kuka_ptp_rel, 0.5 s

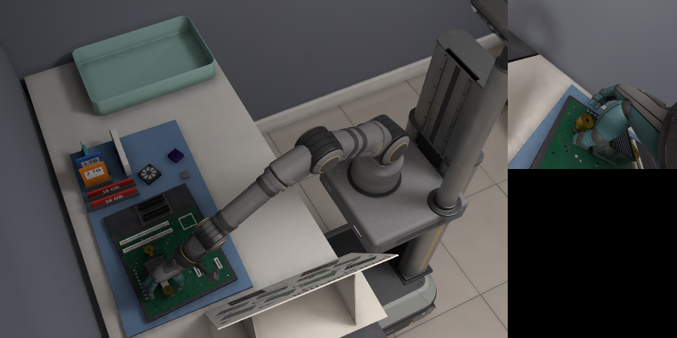R joints -12 52 -8 70 -16 11 33, 704 65 69, 19 5 -98, 97 -15 18, 56, tips 12 5 104, 20 73 105, 6 74 105. Torso joints 515. Base. Camera 734 699 1398, -24 -53 -81, -90 43 -2

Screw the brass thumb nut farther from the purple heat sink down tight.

PTP_REL {A1 -6.00, A2 2.92, A3 -8.41, A4 -1.85, A5 -0.30, A6 -2.22, A7 4.07}
GRIP(56.2)
